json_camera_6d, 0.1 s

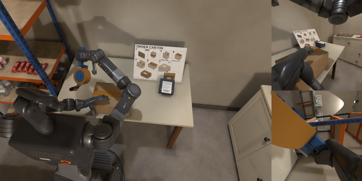R -371 -229 1250, -19 -17 97, -98 -2 -20, 0, tips 35 61 104, 20 35 72, 5 33 72, -9 29 69, -21 29 69. L -227 123 1225, 63 58 51, -58 79 -19, 96, tips 15 28 114, 21 -121 115, 4 -122 116, -13 -122 112, -28 -116 93. Base. Camera 2047, 0 -57 -82
{"right": {"position": [-0.371, -0.229, 1.250], "rotation": [-0.052, 0.985, 0.164, -0.980, -0.019, -0.198], "gripper": 0.000, "thumb": [0.035, 0.061, 0.104], "index": [0.020, 0.035, 0.072], "middle": [0.005, 0.033, 0.072], "ring": [-0.009, 0.029, 0.069], "little": [-0.021, 0.029, 0.069]}, "left": {"position": [-0.227, 0.123, 1.225], "rotation": [0.515, 0.180, -0.838, -0.583, 0.791, -0.188], "gripper": 0.096, "thumb": [0.015, 0.028, 0.114], "index": [0.021, -0.121, 0.115], "middle": [0.004, -0.122, 0.116], "ring": [-0.013, -0.122, 0.112], "little": [-0.028, -0.116, 0.093]}, "base": [0.000, 0.000, 0.000]}

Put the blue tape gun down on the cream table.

{"right": {"position": [-0.332, -0.229, 1.270], "rotation": [-0.184, 0.983, -0.026, -0.970, -0.186, -0.158], "gripper": 0.000, "thumb": [0.034, 0.065, 0.102], "index": [0.021, 0.045, 0.053], "middle": [0.005, 0.045, 0.057], "ring": [-0.010, 0.039, 0.046], "little": [-0.021, 0.038, 0.044]}, "left": {"position": [-0.232, 0.095, 1.187], "rotation": [0.566, 0.118, -0.816, -0.523, 0.816, -0.245], "gripper": 0.096, "thumb": [0.015, 0.028, 0.114], "index": [0.021, -0.122, 0.114], "middle": [0.004, -0.121, 0.116], "ring": [-0.012, -0.123, 0.112], "little": [-0.029, -0.118, 0.091]}, "base": [0.000, 0.000, 0.000]}
